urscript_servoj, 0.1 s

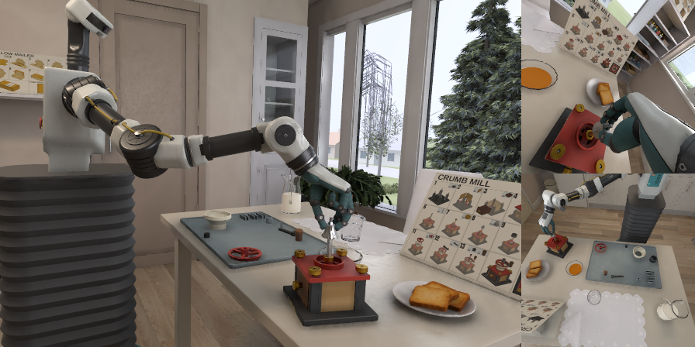R joints 31 61 63 51 -63 -1, 472 -712 940, 3 -5 -100, 92 -39 5, 11, tips 15 32 124, 24 57 125, 6 59 126, -10 43 56, -22 42 51. Torso joints 327. Base. Camera -38 -1325 1143, 47 87 -12, 88 -47 3
servoj([0.5353, 1.0577, 1.0927, 0.8895, -1.0922, -0.0248])
rq_move(225)
set_thumb([0.015, 0.032, 0.124])
set_index([0.024, 0.057, 0.125])
set_middle([0.006, 0.059, 0.126])
set_ring([-0.010, 0.043, 0.056])
set_little([-0.022, 0.042, 0.051])
set_torso([0.327])
set_base([0.000, 0.000, 0.0000])

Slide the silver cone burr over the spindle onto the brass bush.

servoj([0.5141, 1.0341, 1.0661, 0.8829, -1.0471, -0.0390])
rq_move(254)
set_thumb([0.016, 0.049, 0.118])
set_index([0.023, 0.051, 0.123])
set_middle([0.005, 0.048, 0.120])
set_little([-0.021, 0.042, 0.051])
set_base([0.000, 0.000, 0.0001])
